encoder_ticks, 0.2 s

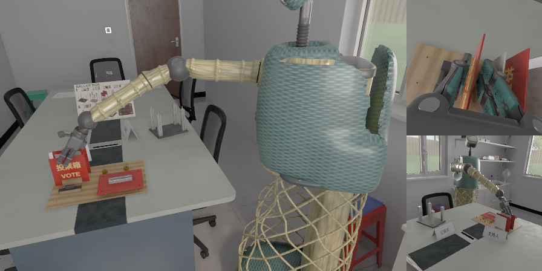R joints 97 -5 42 47 -58 -26 -164, 1072 164 141, 53 31 -79, 50 -87 -1, 22. Torso joints 680. Base. Camera 115 1123 780, 25 -88 -41, -97 -26 -3
3157,1993,2528,2579,1391,1751,178,22,680,0,0,2048

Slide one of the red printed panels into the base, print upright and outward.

3157,1993,2528,2579,1392,1750,178,1,680,0,0,2048
